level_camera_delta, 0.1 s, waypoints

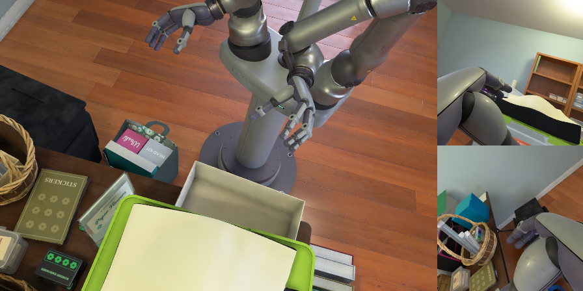R -71 699 714, -48 36 -80, -72 35 60, 85, tips 17 0 137, 27 101 138, 5 103 138, -16 103 134. L 185 666 453, -71 32 -62, -44 48 76, 106, tips 17 12 136, 28 -115 137, 6 -116 138, -18 -116 134. Camera 1033, 9 86 51, 99 -10 0

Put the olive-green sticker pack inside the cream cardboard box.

R478524469518485511473t500516500i499486500m500484500r501486500 L517465509492498504500
